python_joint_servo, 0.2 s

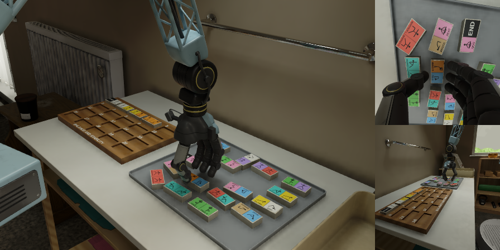R joints 17 39 -2 121 4 18 -9, 586 -181 814, 3 -1 -100, 97 -22 3, 40, tips 0 -33 176, 30 31 178, 0 30 178, -30 30 178. Torso joints 504. Camera -145 -607 1365, 76 47 -44, 53 -85 1
arm.servo_j([0.301, 0.674, -0.036, 2.111, 0.065, 0.322, -0.165])
arm.gripper.move(0.040)
arm.move_thumb(0.000, -0.033, 0.176)
arm.move_index(0.030, 0.031, 0.178)
arm.move_middle(0.000, 0.030, 0.178)
arm.move_ring(-0.030, 0.030, 0.178)
torso.move(0.504)

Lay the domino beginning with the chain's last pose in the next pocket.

arm.servo_j([0.305, 0.691, -0.032, 2.106, 0.062, 0.310, -0.172])
